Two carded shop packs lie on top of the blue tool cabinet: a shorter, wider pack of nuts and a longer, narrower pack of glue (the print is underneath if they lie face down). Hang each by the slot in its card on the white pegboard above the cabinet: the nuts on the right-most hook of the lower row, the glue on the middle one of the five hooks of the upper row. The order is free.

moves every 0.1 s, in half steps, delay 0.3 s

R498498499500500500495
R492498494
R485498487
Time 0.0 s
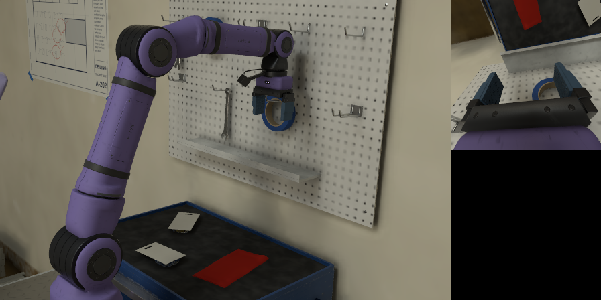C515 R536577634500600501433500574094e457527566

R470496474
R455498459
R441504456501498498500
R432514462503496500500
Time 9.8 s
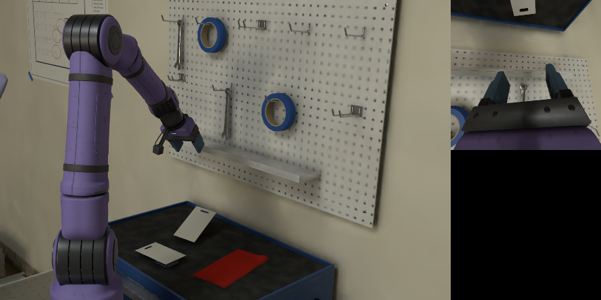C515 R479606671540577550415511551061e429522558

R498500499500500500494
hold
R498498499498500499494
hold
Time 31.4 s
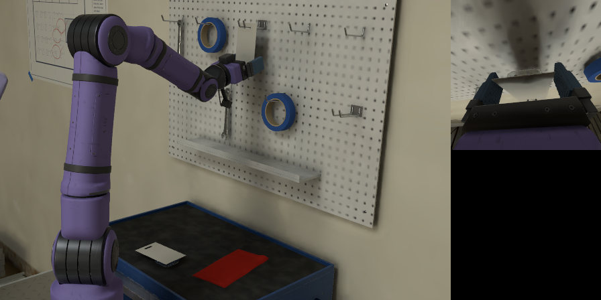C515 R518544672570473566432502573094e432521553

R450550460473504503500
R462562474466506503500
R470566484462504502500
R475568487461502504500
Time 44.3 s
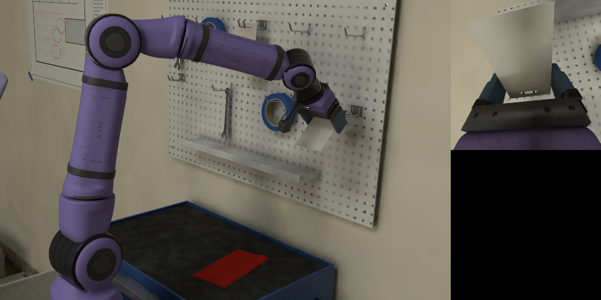C515 R567573596550572547432499574079e442521545

R507492505
R505494503499500502500
R502496504
R499498502
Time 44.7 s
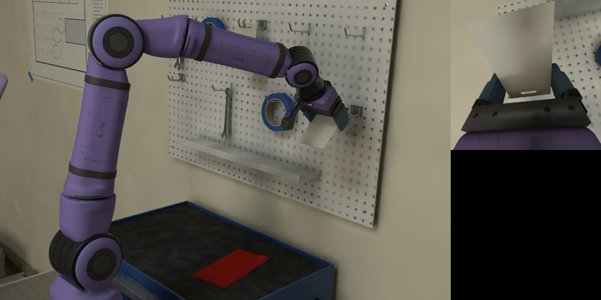C515 R569572597551573547432499574079e444522547

R499504502
R500508503502500497500
R502510504505500493500
R504508505510500490500
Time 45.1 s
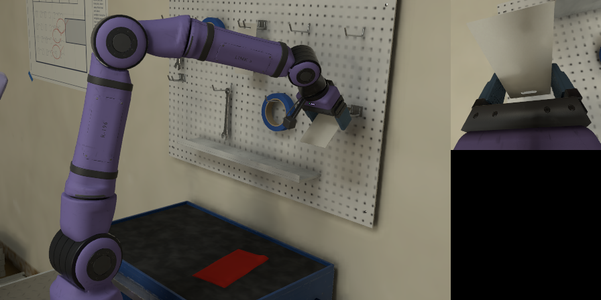C515 R570572598550573546432499574079e445522548

R505508506516498484500
R508508510520498478500
R510508514523500474500
R511506515523500477500
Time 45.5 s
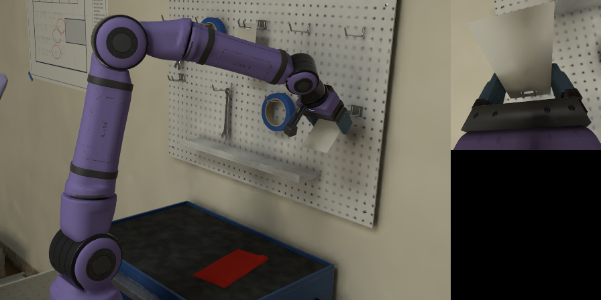C515 R571575599555565552432499573079e445522547

R513504516523498477500
R516500519522498476500
R514496515522500476500
R516496516522500476500
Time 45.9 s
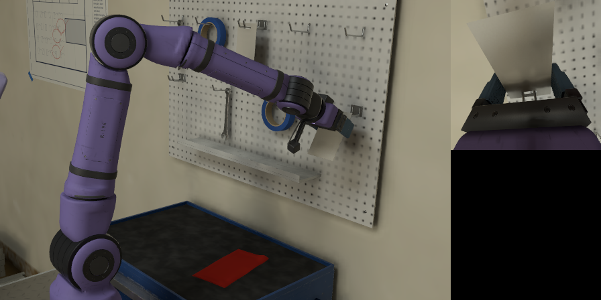C515 R574577602565545561432499573079e446522547

R516496516522500476500
R515496513520502478500
R512496511515502481500
R507496505510500490500
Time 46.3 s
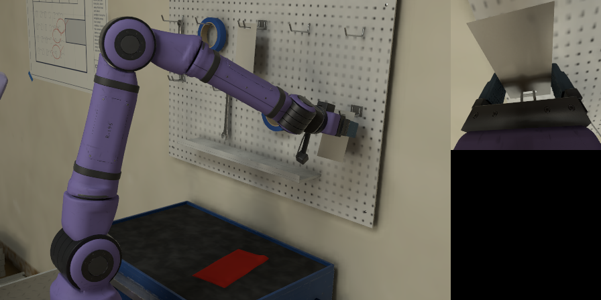C515 R579577606571521567432500573079e450523550

hold
R498496499501500498500
R496496499
hold
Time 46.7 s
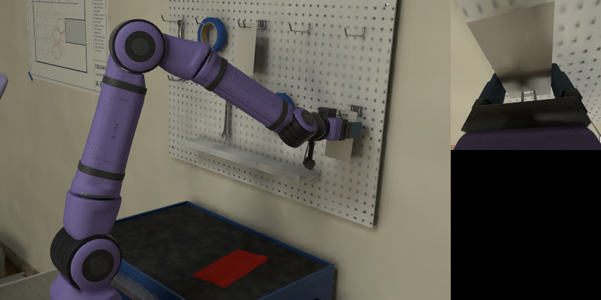C515 R580577608573512568432500573079e453524552

R496498499500500500515
hold
hold
hold
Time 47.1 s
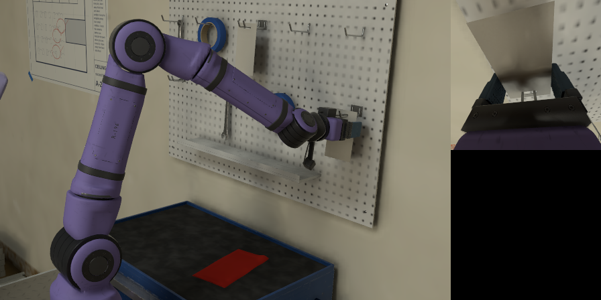C515 R580577608573512567432500573085e453524552

hold
hold
hold
R492498494
R485498487
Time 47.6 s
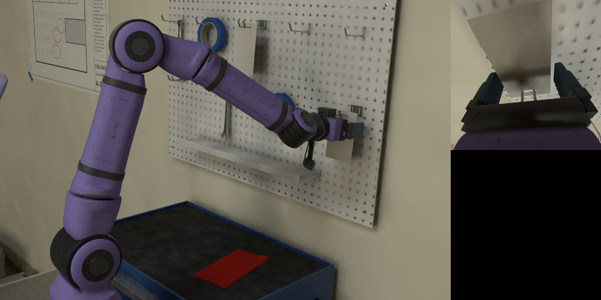C515 R580577608573512568432500573094e453524552

R472496473
R459498461
R447496453
R442498450
R445498449
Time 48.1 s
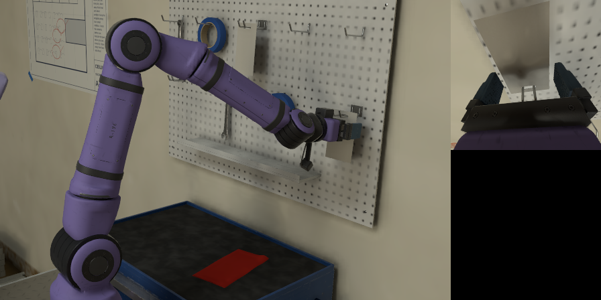C515 R575577602573512567432500573094e448522548

R450498453
R459498464
R472496478
R485498490
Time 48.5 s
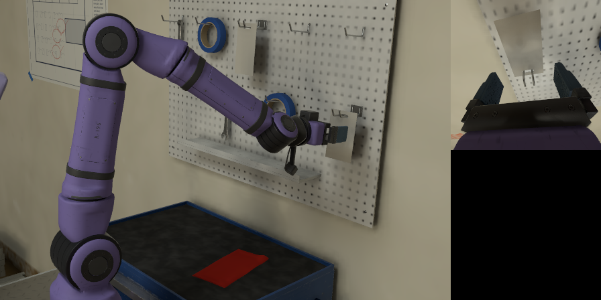C515 R563577592573512567432500573094e438520540

hold
hold
hold
hold
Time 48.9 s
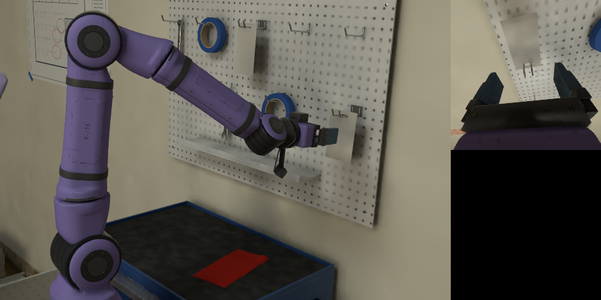C515 R560578589573512568432500573094e434520538

hold
hold
hold
hold
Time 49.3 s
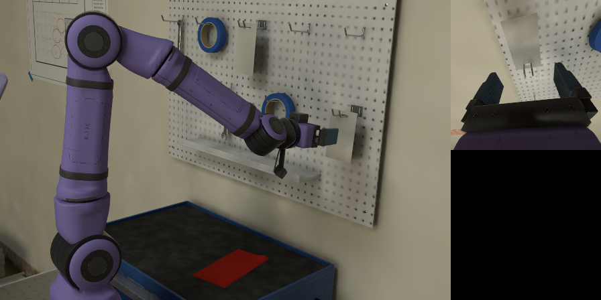C515 R560577589573512568432500573094e434520538

hold
hold
hold
hold
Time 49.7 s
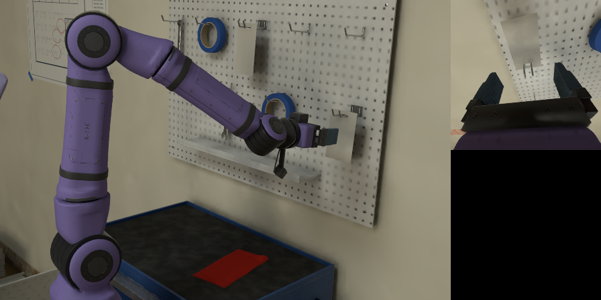C515 R560577589573512568432500573094e434520538

done
